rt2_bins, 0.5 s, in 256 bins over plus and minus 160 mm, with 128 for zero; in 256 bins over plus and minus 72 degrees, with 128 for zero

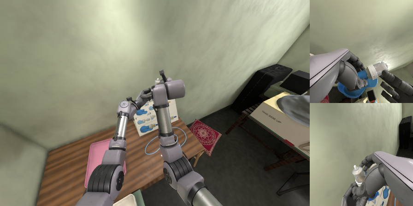R 746 -146 512, 65 53 -54, 58 -81 -10, 61, tips 15 11 124, 24 89 125, 5 86 125, -11 41 63, -27 37 58. L 756 -136 455, -2 -97 24, -99 5 13, 22, tips 12 -25 124, 22 -61 125, 5 -61 124, -12 -44 56, -28 -40 51. Base. Head -13 44. Camera 240 -18 866, 70 -16 -70, -22 -98 0

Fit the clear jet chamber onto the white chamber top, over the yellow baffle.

0 105 108 160 122 130 135 100 128 128 128 128 125 128 128 127 128 128 127 130 128 128 128 128 127 128 129 126 128 237 127 128 128 128 128 128 128 128 128 128 128 128 128 128 128 128 128 128 128 128
